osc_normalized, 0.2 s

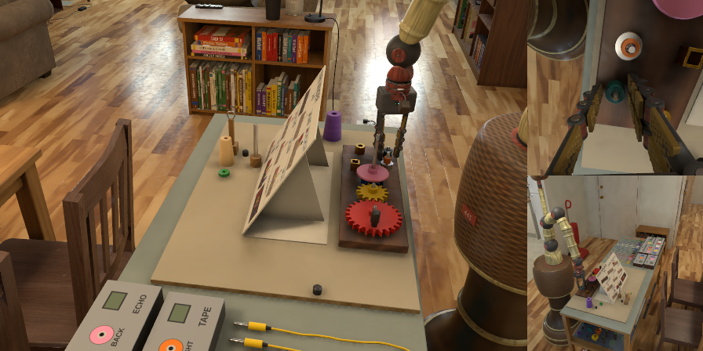R 320 -239 69, 0 0 -100, 99 -13 0, 36. Base. Camera 886 885 751, -16 -83 -53, -98 19 0

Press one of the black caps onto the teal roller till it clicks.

[0.000, 0.000, 0.000, 0.000, 0.000, 0.000, 0.46, 0.000, 0.000, 0.000]
